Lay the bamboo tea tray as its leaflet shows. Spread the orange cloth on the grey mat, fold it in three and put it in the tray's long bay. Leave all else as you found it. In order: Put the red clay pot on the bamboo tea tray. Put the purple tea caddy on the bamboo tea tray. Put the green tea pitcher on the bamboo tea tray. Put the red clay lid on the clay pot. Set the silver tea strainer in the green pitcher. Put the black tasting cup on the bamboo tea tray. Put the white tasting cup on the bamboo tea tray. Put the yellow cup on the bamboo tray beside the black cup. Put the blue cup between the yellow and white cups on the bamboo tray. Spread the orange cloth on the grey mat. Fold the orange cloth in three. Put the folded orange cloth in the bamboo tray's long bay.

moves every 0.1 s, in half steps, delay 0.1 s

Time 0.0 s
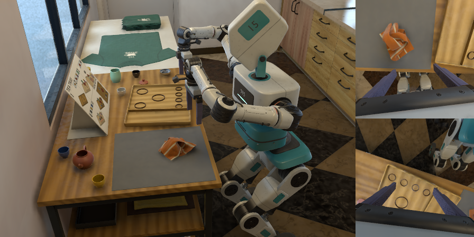C532 R504727722500600500528500404128e562678766 L513731628500600500472500596128e539681560

hold
R500496500 L500496500
R500488500e500488500 L500488500e500488500
R500476500e500474500 L500476500e500474500
R500464500e500464500 L500464500e500464500
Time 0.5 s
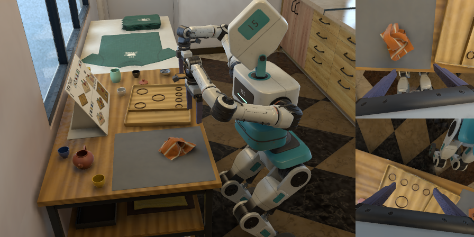C532 R504725722500600500528500404128e562677766 L513729628500600500472500596128e539680560

R500456500e500458500 L500454500e500458500
R500450500e501454498 L500448500e501454503
R500454500e501456498 L500454500e501458503
R500460500e500462500 L500462500e500462500
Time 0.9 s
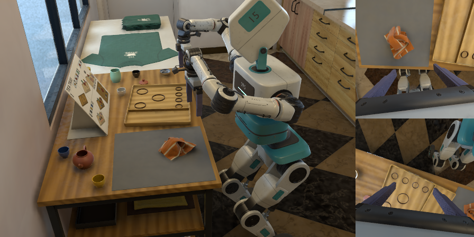C532 R504715722500600500528500404128e562668766 L513718628500600500471500596128e539671560

R500460500e500462500 L500462500e500460500
R500462500e500462500 L500464500e500462500
R500464500e500464500 L500466500e500464500
R500466500e499466502 L500466500e498466499
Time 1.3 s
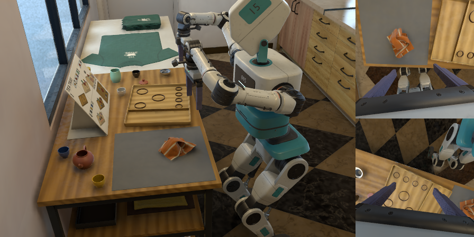C532 R504706722500600500528500404128e562659766 L513710628500600500472500596128e539662560

R500460500e500460500 L500460500e500460500
R500462500e500460500 L500460500e500460500
R500460500e500460500 L500460500e500460500
R498460499e500460500 L500460500e500460500
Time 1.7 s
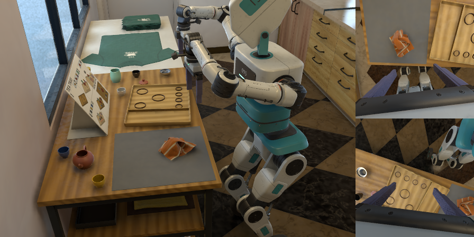C532 R504698722500600500528500404128e563650766 L513701628500600500472500596128e539654560

R500462500e500462500 L500462500e500460500
R500464500e500462500 L500464500e500462500
R500462500e500462500 L500462500e500462500
R500466500e499464502 L500466500e498464499
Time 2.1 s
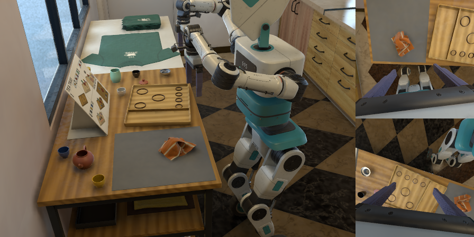C532 R504689722500600500528500404128e562642766 L513693628500600500472500596128e539645560

R500476500e498470504 L500476500e499468497
R500488500 L500488500
hold
hold
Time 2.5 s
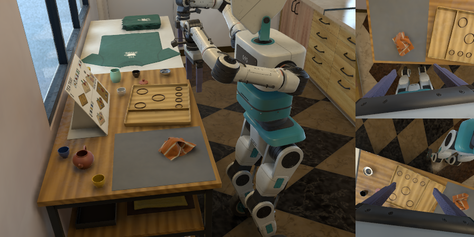C532 R504685722500600500528500404128e562636766 L513689628500600500472500596128e539639560

R500498500
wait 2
L500500500
R498502499500504500500
R493504497499510502500e493506501
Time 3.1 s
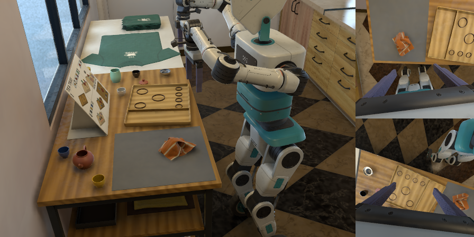C532 R504685722500600500528500404128e562636766 L513688628500600500472500596128e539639560

R489506495499514502500e488508502
R485508494499520502500e485510500
R480510492498526504500e482514501
R476512490497530503500e480518502
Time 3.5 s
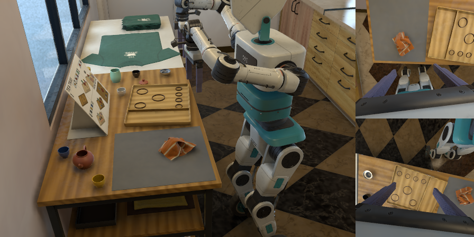C532 R501687721499600500515500401128e560637766 L513689628500600500472500596128e539639560

R474514489496536505500e478522502
R472518489494542504500e478528502
R469520487494548504500e477532504
R468522489491552505500e478534502
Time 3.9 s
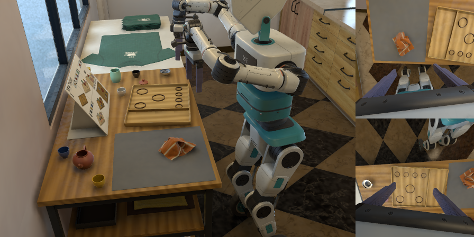C532 R496690719496600497486497401128e555642766 L513689628500600500472500596128e539639560

R467524491490558504500e481538503
R468526493488562504500e483544504
R467528495486566503500e484544502
R468528500484572502500e490546503
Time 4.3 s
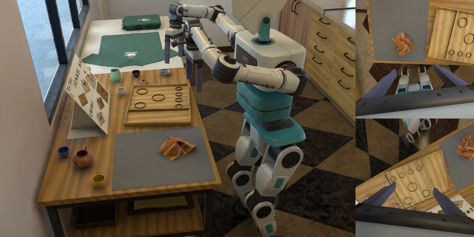C532 R488696717491599493444488418128e551650767 L513688628500600500472500596128e539639560

R470530505485576500500e496550505
R472532510483578499500
R475534518481580499500
R477532525482582497500e511548505
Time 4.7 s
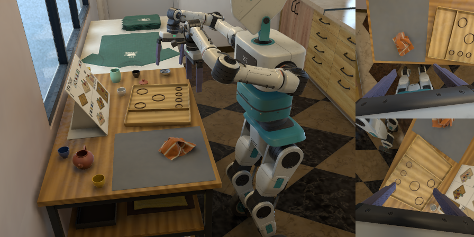C532 R482703718485598487408481465128e550660768 L513688628500600500472500596128e539639560

R481532531483582495500e519538506
R485532537484582496500e524538505
R489532543484582496500e526540504
R494530547484578496500e529538503
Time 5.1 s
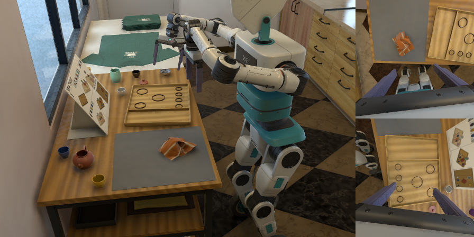C532 R478710725479597486405484528128e553670768 L513689628500600500472500596128e539639560

R498530551486576497500e532534502
R500528554488572497500e533528503
R504524554488568497500e529516503
R507520552490562498500e527514502
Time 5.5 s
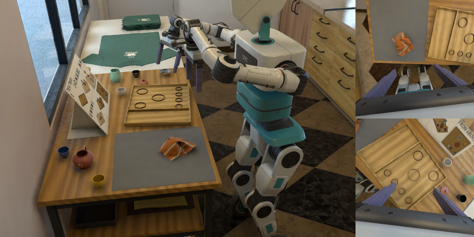C532 R477716737474596488435492576128e560677769 L513689628500600500472500596128e539639559

R508518549492556499500e528514501
R510516545494548498500e523510501
R510512539494540498500e523510501
R509510532496532498500e517506501
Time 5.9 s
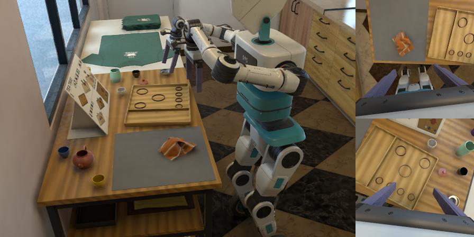C532 R479720747472596494471498596128e566680770 L513689628500600500472500596128e539639560

R507506525498524499500e514500502
R507504516498516499500
R503502508500508500500
hold
